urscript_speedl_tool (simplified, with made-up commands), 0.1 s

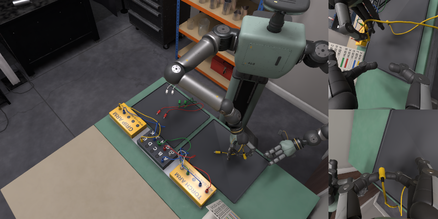R 393 1166 551, 33 78 -53, -80 53 29, 8, tips 0 -16 128, 23 79 144, 0 10 131, -23 86 142. L 504 1178 559, -84 52 -14, 35 73 58, 23, tips 0 21 129, 23 -102 129, 0 -20 131, -23 -102 129. Base. Camera 1271, -1 81 59, 100 1 0

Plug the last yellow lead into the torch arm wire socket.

right: speedl(in_tool([0.180, 0.083, -0.055, -0.28, -0.13, 1.35]), a=5)
right: rq_move(255)
right: set_thumb([0.000, 0.000, 0.000])
right: set_index([0.000, 0.000, 0.000])
right: set_middle([0.000, 0.000, 0.000])
right: set_ring([0.000, 0.000, 0.000])
left: speedl(in_tool([0.080, -0.027, 0.130, -0.45, -0.12, 1.33]), a=5)
left: rq_move(209)
left: set_thumb([0.000, 0.000, 0.000])
left: set_index([0.000, 0.000, 0.000])
left: set_middle([0.000, 0.000, 0.000])
left: set_ring([0.000, 0.000, 0.000])
set_base([0.000, 0.000, 0.00])
